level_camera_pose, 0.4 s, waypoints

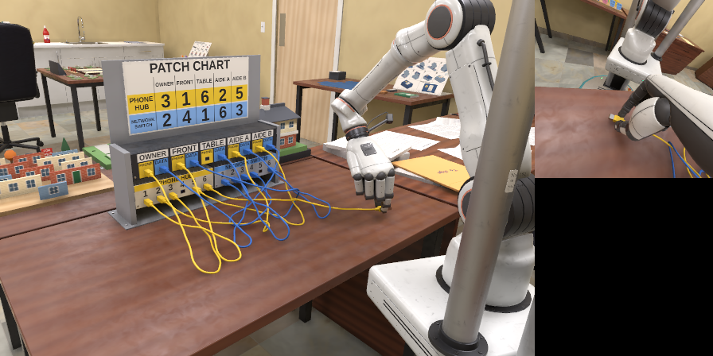R 329 469 1047, 20 98 3, 15 0 -99, 1, tips 21 49 177, 24 79 178, 9 64 88, -15 61 79, -31 59 72. Base. Camera 508, 1 36 93, 100 -2 0
R582617512520598503515500401001t500500500i500500500m500500500r500500500l500500500 B500500500

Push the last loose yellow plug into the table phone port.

R582614512520598503515500401000t503519494i502483494l501499501
